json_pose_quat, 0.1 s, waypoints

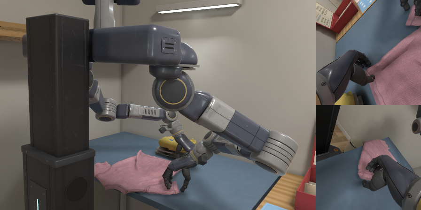R 328 -72 17, 1 11 -99, -39 91 10, 36, tips 14 21 124, 21 72 125, 4 72 125, -13 73 122, -27 75 109. L 555 37 17, 5 11 -99, -10 99 10, 35, tips 15 -21 124, 21 -71 125, 4 -72 125, -12 -73 122, -28 -75 110. Base. Camera -482 -603 484, 78 61 -16, 62 -78 4
{"right": {"position": [0.328, -0.072, 0.017], "rotation": [0.016, -0.201, 0.978, 0.054], "gripper": 0.036, "thumb": [0.014, 0.021, 0.124], "index": [0.021, 0.072, 0.125], "middle": [0.004, 0.072, 0.125], "ring": [-0.013, 0.073, 0.122], "little": [-0.027, 0.075, 0.109]}, "left": {"position": [0.555, 0.037, 0.017], "rotation": [0.026, -0.047, 0.997, 0.052], "gripper": 0.035, "thumb": [0.015, -0.021, 0.124], "index": [0.021, -0.071, 0.125], "middle": [0.004, -0.072, 0.125], "ring": [-0.012, -0.073, 0.122], "little": [-0.028, -0.075, 0.110]}, "base": [0.000, 0.000, 0.000]}

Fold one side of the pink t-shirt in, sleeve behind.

{"right": {"position": [0.328, -0.073, 0.015], "rotation": [0.017, -0.198, 0.979, 0.054], "thumb": [0.015, 0.022, 0.124]}, "left": {"position": [0.555, 0.038, 0.014], "rotation": [0.024, -0.045, 0.997, 0.051], "gripper": 0.036, "thumb": [0.015, -0.022, 0.124], "index": [0.021, -0.072, 0.125], "ring": [-0.012, -0.071, 0.122], "little": [-0.028, -0.074, 0.110]}}
